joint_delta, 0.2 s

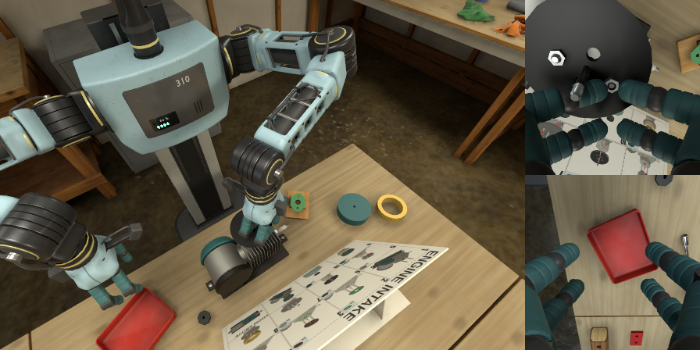R joints 127 66 -117 118 106 -89 49, 411 -264 216, 0 0 -100, 100 0 0, 54, tips 18 -35 131, 19 35 131, -19 34 131, -19 -35 131. L joints 106 21 -101 93 104 -84 7, 462 35 181, 0 0 -100, -46 89 0, 7, tips 19 12 109, 19 -11 109, -19 -11 109, -19 11 109. Torso joints 653. Base. Camera 706 -87 723, -54 28 -79, 54 84 -7

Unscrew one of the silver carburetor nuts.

R500501500501500500500501t500500500i500500500m500500500r500500500 L500500500501499500500498t500498500i500503500m500502500r500498500 B500500500
